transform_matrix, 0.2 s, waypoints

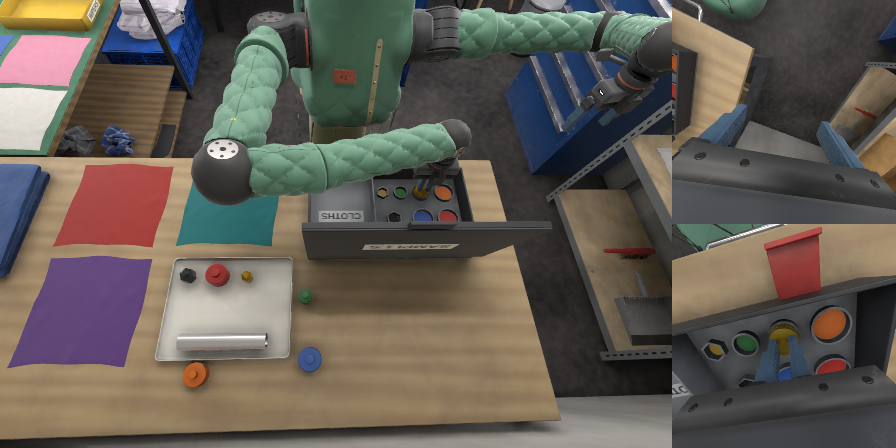R 493 152 46, 0 0 -100, 11 99 0, 14. L 458 528 234, 0 0 -100, -9 100 0, 100. Base. Camera 938 -198 825, -41 9 -91, 13 99 4
right matrix: -0.994 0.107 0.002 0.493 0.107 0.994 -0.002 0.152 -0.002 -0.002 -1.000 0.046; gripper: 0.014
left matrix: -0.996 -0.092 0.001 0.458 -0.092 0.996 -0.001 0.528 -0.001 -0.001 -1.000 0.234; gripper: 0.100
base: 0.000 0.000 0.000

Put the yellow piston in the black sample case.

right matrix: -0.994 0.108 -0.002 0.493 0.108 0.994 0.002 0.153 0.003 0.002 -1.000 0.038; gripper: 0.008
left matrix: -0.996 -0.092 0.001 0.459 -0.092 0.996 -0.001 0.529 -0.001 -0.001 -1.000 0.234
base: 0.000 -0.001 0.000
